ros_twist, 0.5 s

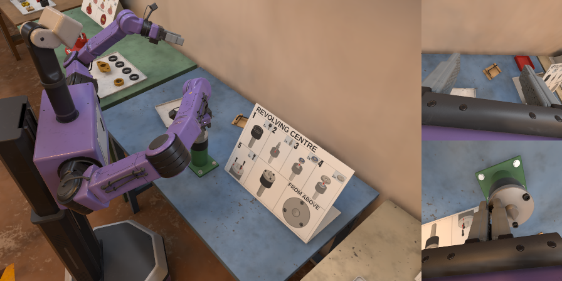R 457 1 979, 0 0 -100, -26 97 0, 9. L 472 400 1153, 90 -18 -39, -3 -93 35, 94. Base. Camera 282 -899 1883, 17 68 -71, 97 -25 -1

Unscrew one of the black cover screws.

right_twist: {linear: {x: 0.000, y: -0.001, z: 0.001}, angular: {x: 0.00, y: 0.00, z: 0.00}}
right_gripper: {position: 0.024}
left_twist: {linear: {x: 0.000, y: 0.000, z: 0.000}, angular: {x: 0.00, y: 0.00, z: 0.00}}
left_gripper: {position: 0.094}
cmd_vel: {linear: {x: 0.000, y: 0.000}, angular: {z: 0.000}}
